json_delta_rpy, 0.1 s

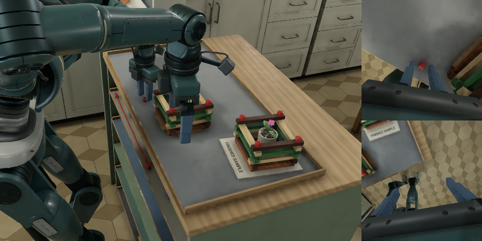R 367 -311 290, 0 0 -100, 0 -100 0, 110. L 352 161 38, 0 1 -100, 53 -85 0, 32. Base. Camera 221 -937 781, 18 77 -61, 98 -19 5

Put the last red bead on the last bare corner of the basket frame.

{"left": {"position": {"x": 0.1, "y": -0.4, "z": -2.2}}}
